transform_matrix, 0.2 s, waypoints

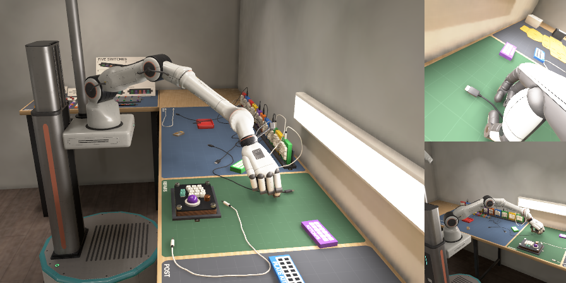R 722 -560 0, 21 4 -98, 18 -98 -1, 9, tips 24 44 154, 25 89 156, 9 61 105, -14 57 93, -30 55 84. Base. Camera 352 -1754 659, 12 93 -35, 99 -12 1
matrix: 0.961 0.176 0.212 0.722 0.171 -0.984 0.044 -0.560 0.216 -0.006 -0.976 0.000; gripper: 0.009; thumb: 0.024 0.044 0.154; index: 0.025 0.089 0.156; middle: 0.009 0.061 0.105; ring: -0.014 0.057 0.093; little: -0.030 0.055 0.084
base: 0.000 0.000 0.000

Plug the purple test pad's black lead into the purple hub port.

matrix: 0.961 0.176 0.212 0.722 0.170 -0.984 0.044 -0.561 0.216 -0.006 -0.976 0.001; thumb: 0.024 0.044 0.155; index: 0.025 0.088 0.156; ring: -0.014 0.057 0.094; little: -0.030 0.056 0.084
base: 0.000 -0.001 0.000
